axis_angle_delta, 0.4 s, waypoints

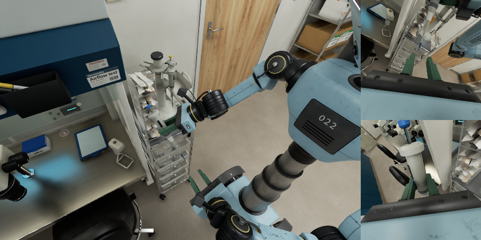R 490 -303 1174, 77 -35 -53, -52 -83 -22, 28. L 462 -116 1092, -12 -91 -39, -93 -4 37, 30. Camera 633 66 1679, -33 -56 -76, -86 50 0

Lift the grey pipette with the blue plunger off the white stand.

right position: 2.6 3.6 -0.1; rotation: 0.57 0.14 0.81 8.2; gripper: 0.0
left position: 1.6 -2.5 -2.4; rotation: 0.13 -0.10 -0.99 2.1
